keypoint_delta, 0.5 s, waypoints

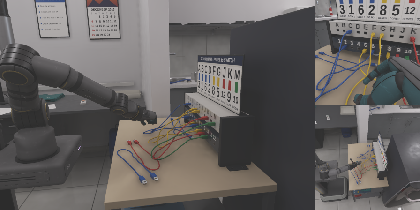R -47 287 872, -6 72 69, 99 -2 11, 13, tips 13 22 104, 13 58 105, 5 36 63. Base. Camera 394, -1 23 97, 100 3 0

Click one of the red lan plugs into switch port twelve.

R483566515440506461441508488t499500500i500500500m500500500
